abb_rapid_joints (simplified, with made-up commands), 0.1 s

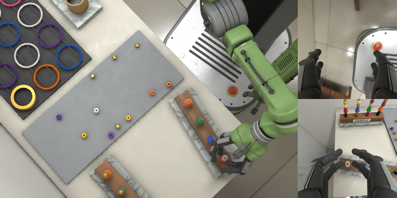R joints -61 8 47 61 97 125 -72, 464 182 898, 62 -15 -77, -23 -97 0, 22, tips 18 -19 147, 18 19 147, -18 19 146, -18 -19 147. L joints -9 -25 5 59 150 49 -81, 140 240 392, -2 20 -98, 0 -98 -20, 126, tips 18 74 147, 18 -74 147, -18 -74 147, -18 74 147. Torso joints 637. Base. Camera 589 38 2146, -11 -9 -99, -59 81 0
T_ROB_R: MoveAbsJ [-61.3,8.3,47.0,60.6,97.2,125.3,-72.4], v10, fine, tool0;
T_ROB_R: g_MoveTo 22.3;
T_ROB_R: Set_thumb [18.4,-19.2,147.0];
T_ROB_R: Set_index [18.4,19.2,146.7];
T_ROB_R: Set_middle [-18.4,19.0,146.3];
T_ROB_R: Set_ring [-18.4,-19.4,146.6];
T_ROB_L: MoveAbsJ [-8.5,-25.3,5.0,58.6,149.8,49.4,-81.1], v10, fine, tool0;
T_ROB_L: g_MoveTo 126.1;
T_ROB_L: Set_thumb [18.4,74.0,146.6];
T_ROB_L: Set_index [18.4,-74.1,146.5];
T_ROB_L: Set_middle [-18.4,-74.1,146.5];
T_ROB_L: Set_ring [-18.4,74.1,146.5];
Set_torso [636.7];
Set_base [0.0,0.0,0.0];

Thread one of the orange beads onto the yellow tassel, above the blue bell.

T_ROB_R: MoveAbsJ [-61.1,7.4,52.0,60.4,93.6,130.2,-77.9], v200, fine, tool0;
T_ROB_R: Set_thumb [18.4,-18.8,147.0];
T_ROB_R: Set_index [18.4,18.8,146.8];
T_ROB_R: Set_middle [-18.4,18.9,146.4];
T_ROB_R: Set_ring [-18.4,-19.2,146.6];
T_ROB_L: MoveAbsJ [-8.6,-25.3,5.0,58.6,149.8,49.4,-81.0], v10, fine, tool0;
Set_base [-0.1,0.3,0.0];
